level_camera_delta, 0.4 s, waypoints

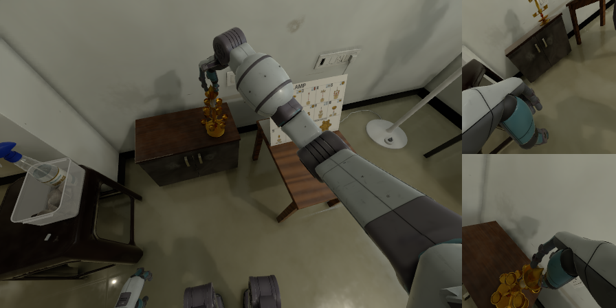R -88 510 666, 0 100 1, -58 -1 82, 0, tips 5 46 153, 41 72 154, 9 56 87. L -339 878 -88, 0 100 -1, 12 -1 -99, 45, tips 21 -25 153, 30 -91 154, 6 -91 154. Base. Head -7 58. Camera 1214, 0 85 53, 100 0 0

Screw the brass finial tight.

R500500500t512505499i492494497m500500500 L500500500500500500501t500500500 B500500500 E501500
